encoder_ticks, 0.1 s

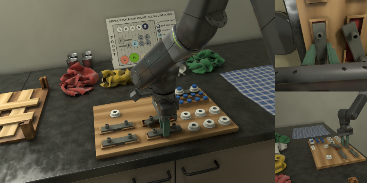R joints -39 48 83 0 49 116, 509 283 896, 1 0 -100, 97 23 1, 25. Torso joints 486. Base. Camera -99 319 1375, 88 6 -48, 3 -100 -8
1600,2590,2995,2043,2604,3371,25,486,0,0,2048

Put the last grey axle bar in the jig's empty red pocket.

1598,2590,2993,2044,2607,3372,0,486,0,0,2048
